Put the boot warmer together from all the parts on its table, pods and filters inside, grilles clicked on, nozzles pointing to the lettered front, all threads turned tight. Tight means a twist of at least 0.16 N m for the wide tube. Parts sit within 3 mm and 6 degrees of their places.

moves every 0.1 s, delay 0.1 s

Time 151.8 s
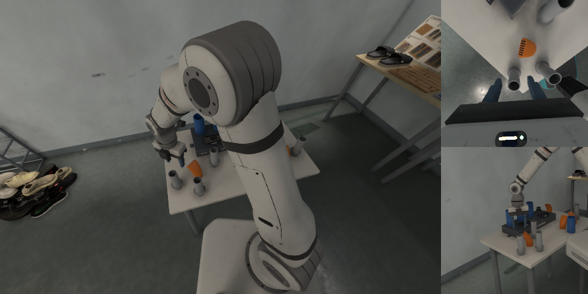C552 R457650343500600500595500467055e507527298

R493510487499489500500
hold
R500499500
hold
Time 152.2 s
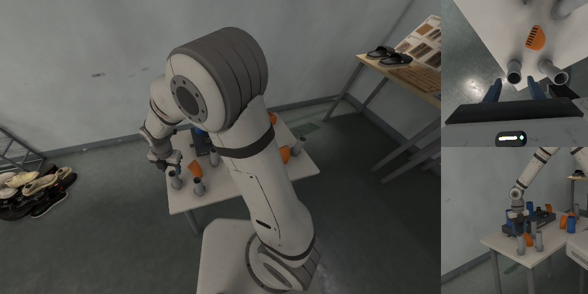C552 R455653338500600499598500482055e503529296

R500505500
R501518500
R501530500
R500536500
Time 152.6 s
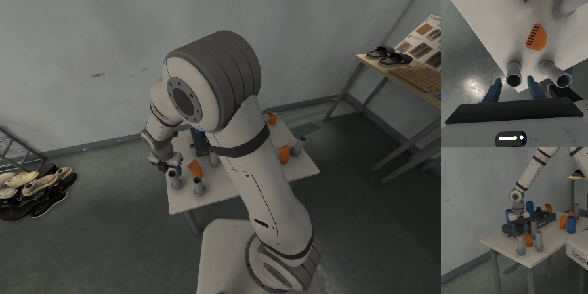C552 R455658338500600499598500481055e501530298

R500533500
R501524500
R501513500
R500505500
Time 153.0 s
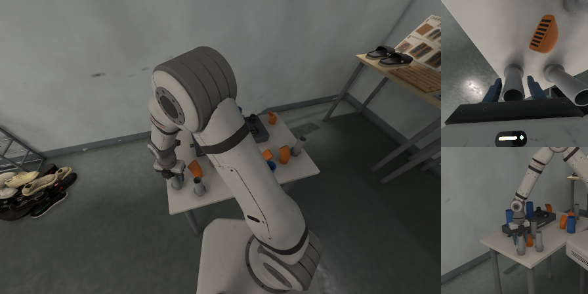C552 R455671338500600499598499481055e495536303

hold
hold
R500499500500499500471
hold
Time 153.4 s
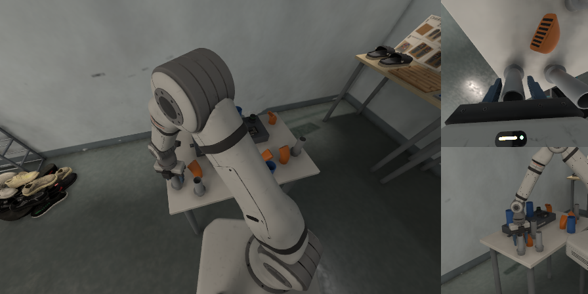C552 R455671338500600499598500482055e494537304

R500500500500500500500
hold
hold
hold
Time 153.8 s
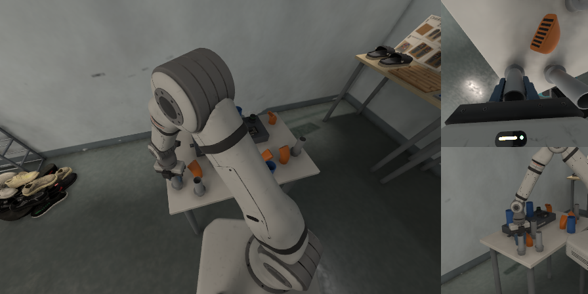C552 R455671338500600499598500482037e494537304

R500497500
R500491500
R500484500
R500477500
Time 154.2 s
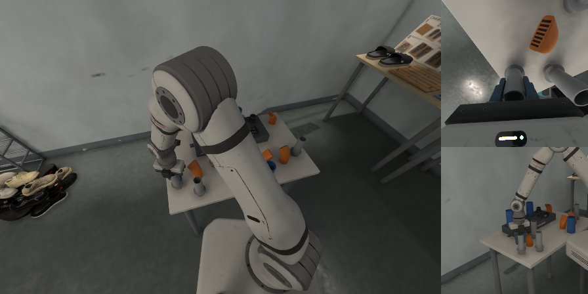C552 R455669338500600499598500482036e495536303

R500474500
R500475500
R500481500
R500490500
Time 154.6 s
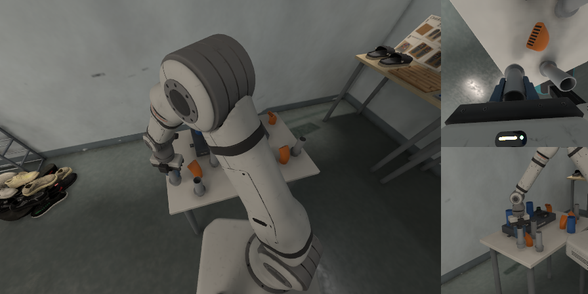C552 R455659338500600499598500482036e500531299

hold
hold
R503482511500497500500
R506463524500494500500
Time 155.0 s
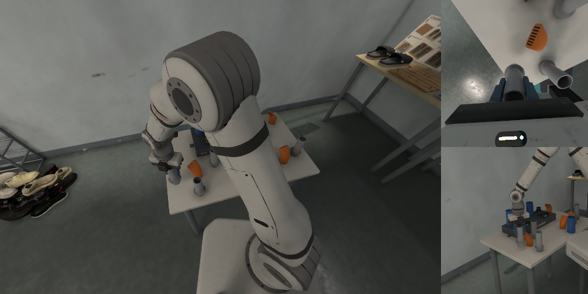C552 R455657338501600499598499482036e501530298

R511457539500492500500
R514462550500491500500
R516467558500490500500
R517470561500490500500
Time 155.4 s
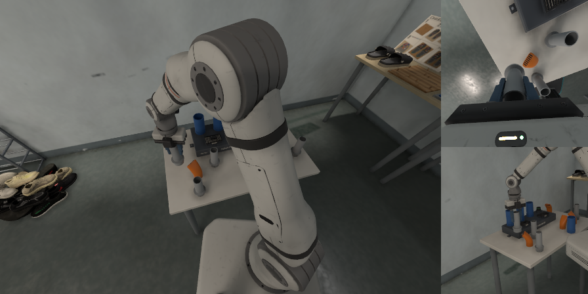C552 R460640356500600499600500495036e509527299

R517473562501490500500
R517476562501491500500
R518478563501491500500
R518480564501490500500
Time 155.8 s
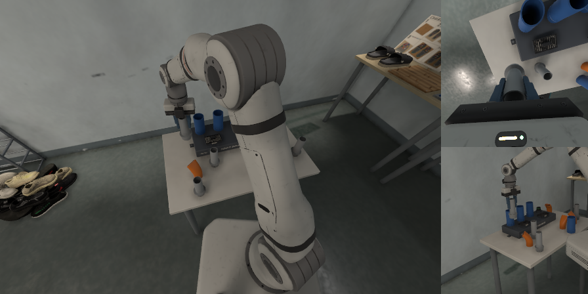C552 R468628383500600499600500509036e512531310

R518485564500490500500
R517492562500491500500
R513506549501493500500
R509517532501494499500
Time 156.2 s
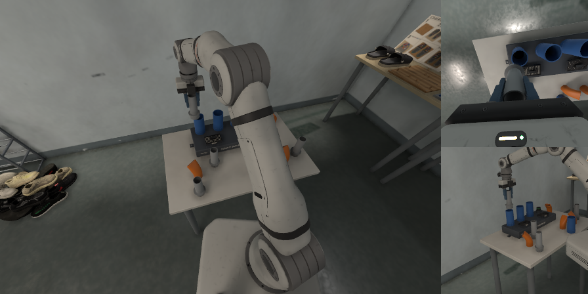C552 R475623409500600498597501523036e513543326

R504514515
R501505505501499500500
hold
hold
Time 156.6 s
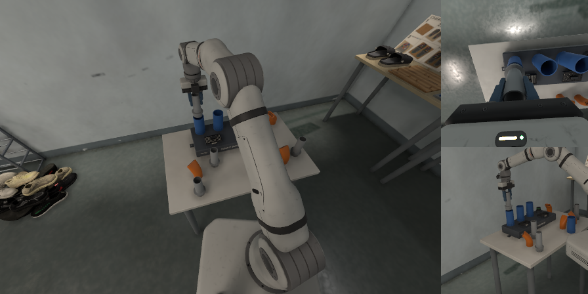C552 R477627415500600499596500527036e512550333

hold
hold
R500501499
R500503499
R501504499
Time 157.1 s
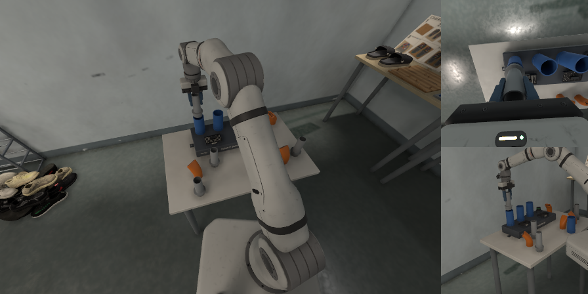C552 R477628415500600499596500527036e512549332

R501504499
R501504499500504499500
R500504499500512499500
R500503500500517500500
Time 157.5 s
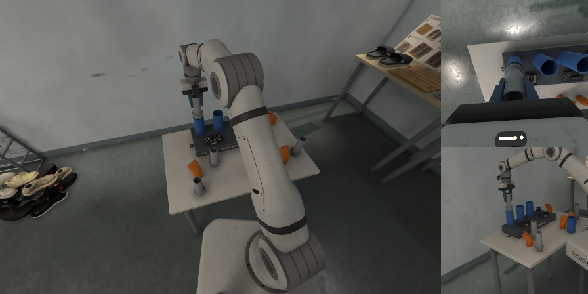C552 R477630415501600499597499525036e512550333

R500502500500518500500
R501503500500519500500
R500503500500519500500
R501503499500514500500
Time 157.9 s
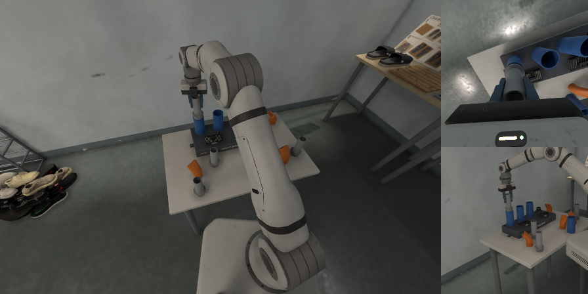C552 R477631415501600499600499498036e512550333

R500503499500507500500
R500504500
R500505500
R500505500
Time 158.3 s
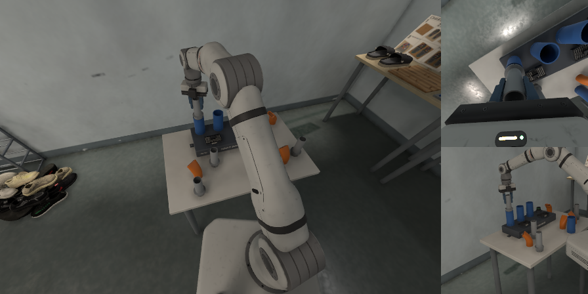C552 R477633414501600499599499485036e512550333

R500504500
R500504500
R500505500
R500504499
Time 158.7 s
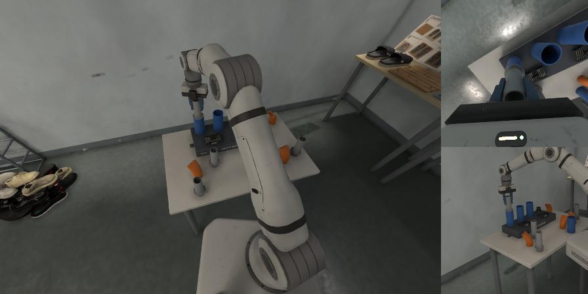C552 R477635415501600499599499485036e512551334

hold
R500502499500500500513
hold
hold
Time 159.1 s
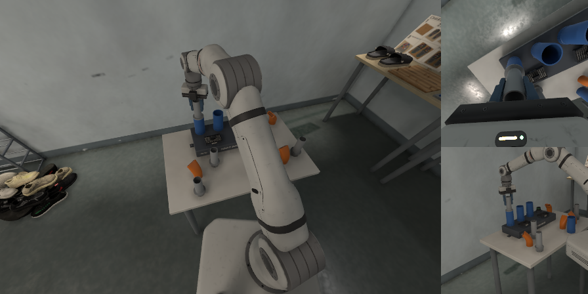C552 R477635415501600499599499485036e512551334

hold
hold
hold
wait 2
R500478500
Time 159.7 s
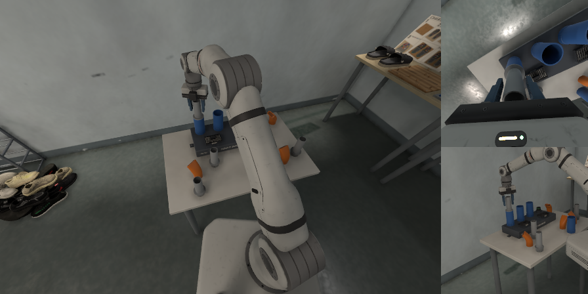C552 R477636414501600499599499485049e512551334

R500457500500500500506
R500444497500499500500
R500448493500497500500
R501470479500495500500
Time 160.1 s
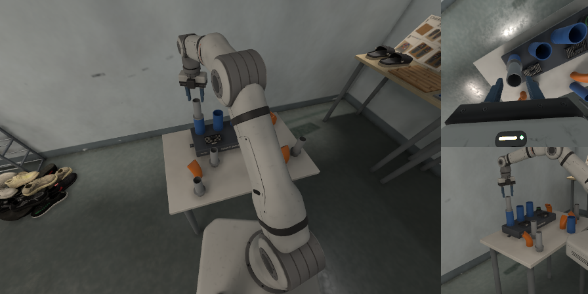C552 R477618414501600499599499486054e513547331

R502495463500494500500
R503514448500493500500
R503525441500492500500
R504529437499492500500
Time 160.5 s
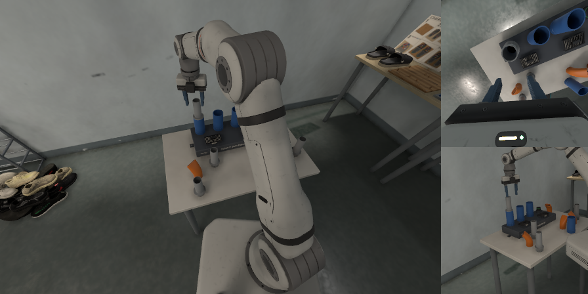C552 R478618397501600500600499496055e516536319

R504529436499491500500
R504529437500491500500
R504529437500491500500
R504529436499491500500
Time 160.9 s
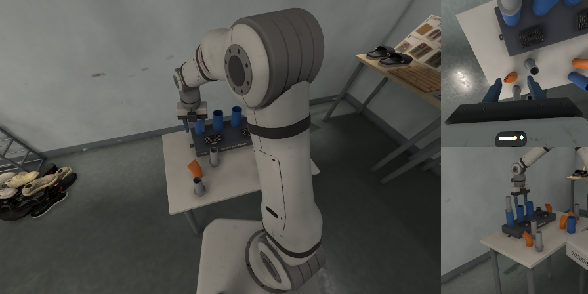C552 R479631370500600500600500509055e519526303

R504529436499492500500
R504530437499492500500
R504530440499491500500
R503530450499492500500
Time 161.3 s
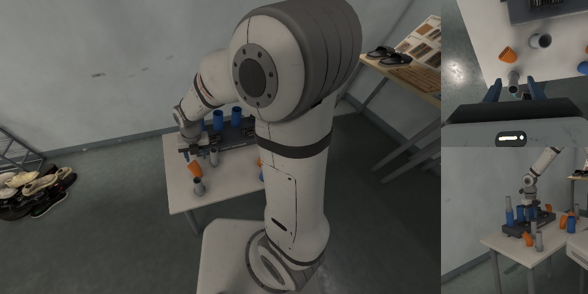C552 R481644343501600499598500522055e521521292

R502528464500494500500
R501518481
hold
hold
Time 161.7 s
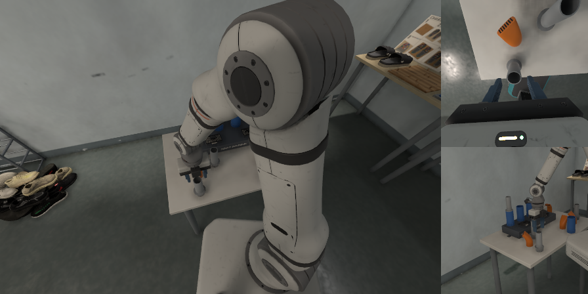C552 R481653330501600500596499529055e518520289

hold
hold
hold
R500515500
R500531500
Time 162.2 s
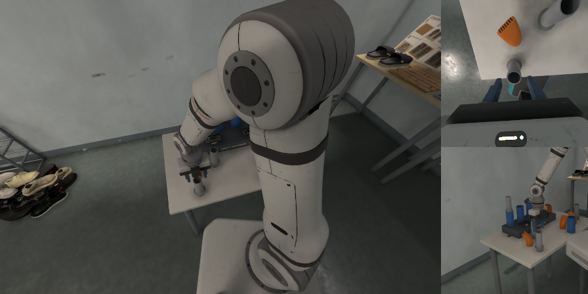C552 R481654330500600499596500529055e518521290

R500538500
R501534499
R501525499
R500516500
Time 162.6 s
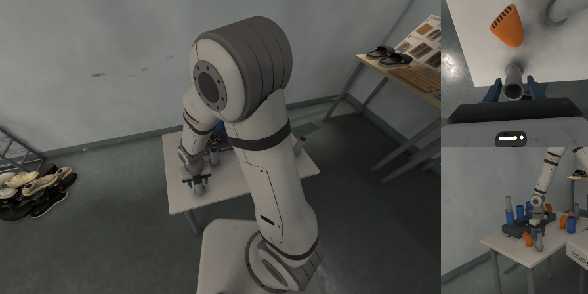C552 R481669330501600499596500529055e510527299

R500507500
hold
hold
R500499500500500500471
hold
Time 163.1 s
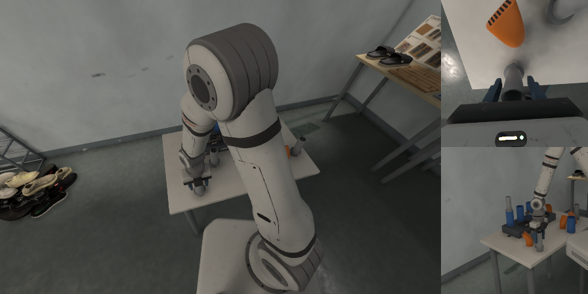C552 R481672330501600499596500529055e507529302

hold
hold
hold
hold
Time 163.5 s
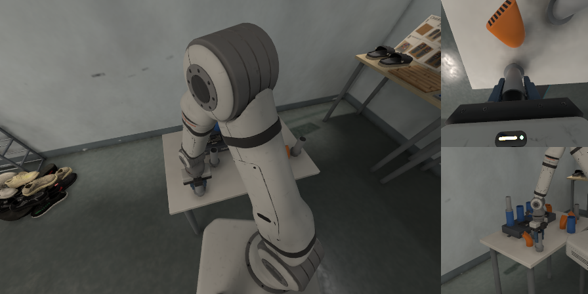C552 R481671330501600499596500529036e507529301

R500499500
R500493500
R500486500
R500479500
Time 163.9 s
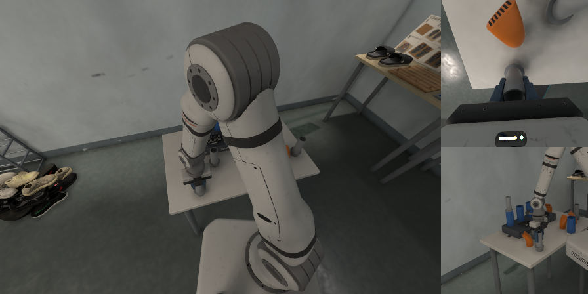C552 R481670330501600499596500529036e508528301

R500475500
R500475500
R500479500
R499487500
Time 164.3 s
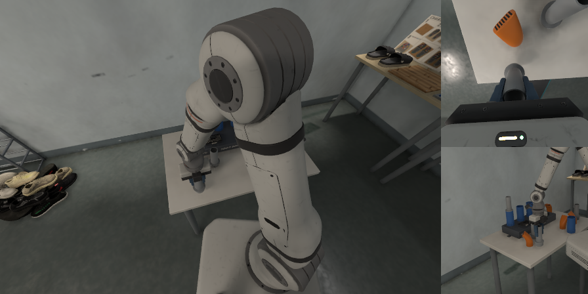C552 R481661330500600499596500529036e514523294

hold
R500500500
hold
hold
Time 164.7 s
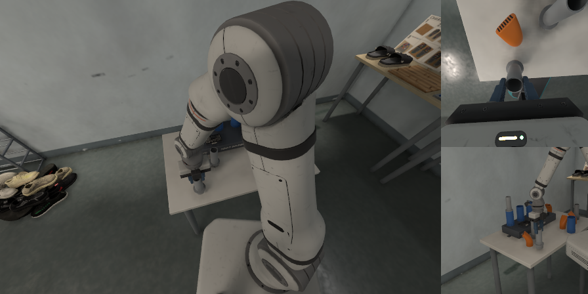C552 R481657330501600499596500529036e516522292

R500502500
R500503500499500501500
R500504499
R501505499
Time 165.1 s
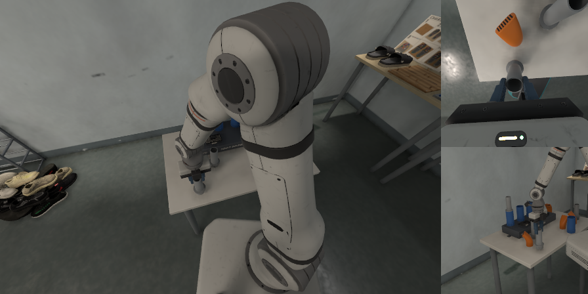C552 R481658330500600499596500529035e515522293

R500505499
R500504500500500501500
hold
hold
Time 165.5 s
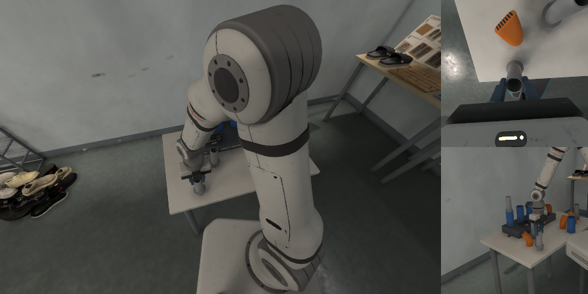C552 R481660329499600498596501529035e514523294

hold
R500501500
R500503500
R500504499
R500505499
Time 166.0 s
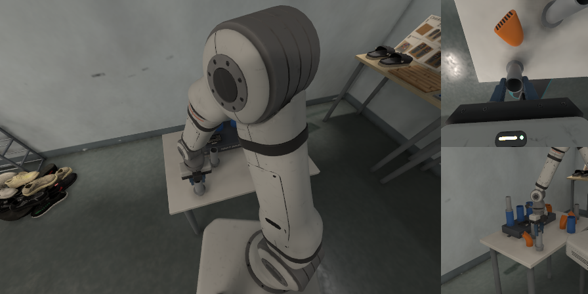C552 R481661330499600498596502529035e514523295

R500504500
R500503500
R500500500
hold
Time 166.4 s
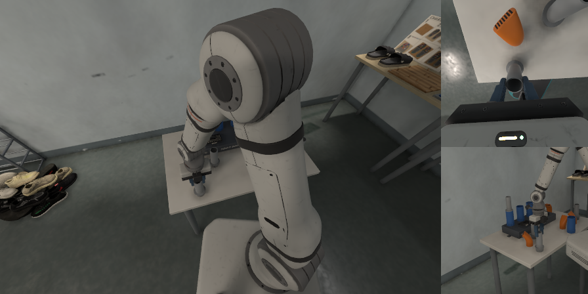C552 R481662329499600498596501529035e513524296

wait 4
R500500500500500500520
hold
hold
hold
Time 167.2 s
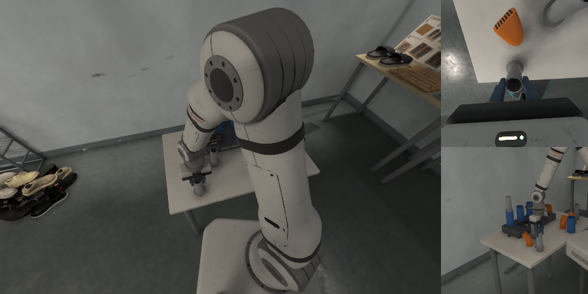C552 R481662329499600498596502529041e513524295

hold
hold
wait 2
R500485500
R500472500
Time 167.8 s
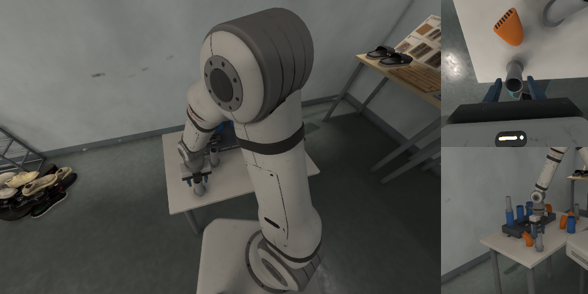C552 R481662329499600498596502529055e513524295

R500476500
R500489501501500499500
hold
R500499501500500499500
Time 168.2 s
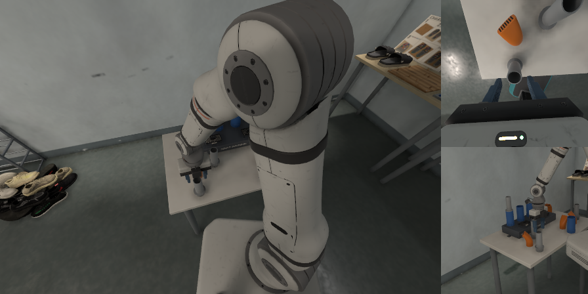C552 R481654330499600499596501529055e518521290

R500500500
hold
R500503500
R501515500
